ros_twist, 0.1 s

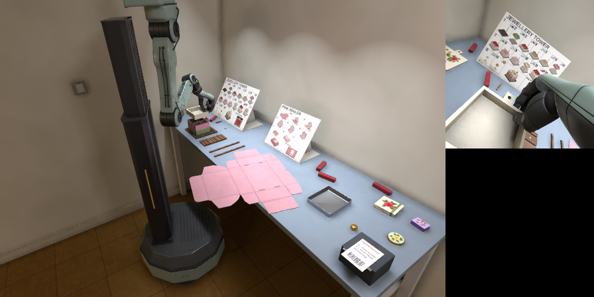R 263 309 159, -5 2 -100, 92 40 -4, 2, tips 19 46 148, 30 66 149, 9 66 149, -14 52 67. Base. Camera 149 -1343 824, 11 86 -50, 99 -15 -5

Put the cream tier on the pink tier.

twist: {linear: {x: 0.000, y: 0.003, z: -0.009}, angular: {x: 0.00, y: 0.00, z: 0.00}}
gripper: {position: 0.000}
thumb: {thumb_x: 0.000, thumb_y: 0.000, thumb_z: 0.000}
index: {index_x: 0.000, index_y: 0.000, index_z: 0.000}
middle: {middle_x: 0.000, middle_y: 0.000, middle_z: 0.000}
ring: {ring_x: 0.000, ring_y: 0.000, ring_z: 0.000}
cmd_vel: {linear: {x: 0.000, y: 0.000}, angular: {z: 0.00}}
